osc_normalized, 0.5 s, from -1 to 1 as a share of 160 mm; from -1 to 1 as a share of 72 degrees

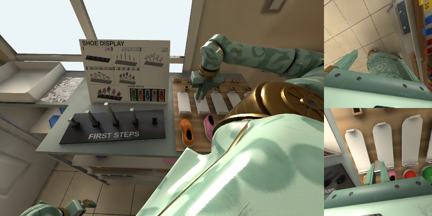R 272 -474 916, 1 -2 -100, -75 -67 1, 13. L 376 166 661, 0 0 -100, 0 -100 0, 110. Base. Head -50 49. Camera 147 -60 1297, 42 -50 -76, -76 -65 0

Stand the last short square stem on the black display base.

[0.322, 0.678, -0.009, 0.001, 0.000, 0.015, 1.00, 0.000, 0.000, 0.000, 0.000, 0.000, 0.000, -1.00, 0.000, 0.000, 0.000, 0.000, 0.000]
